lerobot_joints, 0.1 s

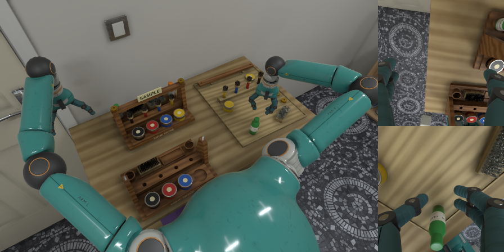R joints 89 125 -67 120 -70 76 -19, 361 -469 90, 0 0 -100, -79 -62 0, 38, tips 0 -28 145, 12 27 146, -12 27 147. L joints 130 54 -76 50 -81 107 -63, 645 238 225, 0 0 -100, 0 -100 0, 126, tips 0 75 145, 12 -74 147, -12 -74 147. Torso joints 365. Base. Camera -68 218 924, 51 -35 -79, -58 -82 -1
{"right_j1.pos": 88.7, "right_j2.pos": 125.0, "right_j3.pos": -67.4, "right_j4.pos": 119.7, "right_j5.pos": -70.5, "right_j6.pos": 76.5, "right_j7.pos": -19.5, "right_grip.pos": 30, "right_thumb_x.pos": 0.0, "right_thumb_y.pos": -28.1, "right_thumb_z.pos": 145.5, "right_index_x.pos": 11.5, "right_index_y.pos": 27.1, "right_index_z.pos": 146.5, "right_middle_x.pos": -11.5, "right_middle_y.pos": 27.4, "right_middle_z.pos": 146.6, "left_j1.pos": 129.8, "left_j2.pos": 53.9, "left_j3.pos": -76.2, "left_j4.pos": 50.5, "left_j5.pos": -80.7, "left_j6.pos": 106.7, "left_j7.pos": -63.0, "left_grip.pos": 100, "left_thumb_x.pos": 0.0, "left_thumb_y.pos": 75.1, "left_thumb_z.pos": 145.4, "left_index_x.pos": 11.5, "left_index_y.pos": -74.1, "left_index_z.pos": 146.5, "left_middle_x.pos": -11.5, "left_middle_y.pos": -74.1, "left_middle_z.pos": 146.5, "t1.pos": 364.7, "forward.pos": 0.0, "left.pos": 0.0, "turn_left.pos": 0.0}

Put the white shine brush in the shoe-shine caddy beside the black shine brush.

{"right_j1.pos": 86.4, "right_j2.pos": 130.4, "right_j3.pos": -72.0, "right_j4.pos": 114.7, "right_j5.pos": -68.5, "right_j6.pos": 73.3, "right_j7.pos": -19.5, "right_grip.pos": 30, "right_thumb_x.pos": 0.0, "right_thumb_y.pos": -27.6, "right_thumb_z.pos": 145.4, "right_index_x.pos": 11.5, "right_index_y.pos": 27.6, "right_index_z.pos": 146.4, "right_middle_x.pos": -11.5, "right_middle_y.pos": 27.5, "right_middle_z.pos": 146.5, "left_j1.pos": 129.7, "left_j2.pos": 53.9, "left_j3.pos": -76.2, "left_j4.pos": 50.4, "left_j5.pos": -80.8, "left_j6.pos": 106.5, "left_j7.pos": -63.1, "left_grip.pos": 100, "left_thumb_x.pos": 0.0, "left_thumb_y.pos": 75.1, "left_thumb_z.pos": 145.4, "left_index_x.pos": 11.5, "left_index_y.pos": -74.1, "left_index_z.pos": 146.5, "left_middle_x.pos": -11.5, "left_middle_y.pos": -74.1, "left_middle_z.pos": 146.5, "t1.pos": 365.6, "forward.pos": 0.0, "left.pos": 0.0, "turn_left.pos": 0.0}
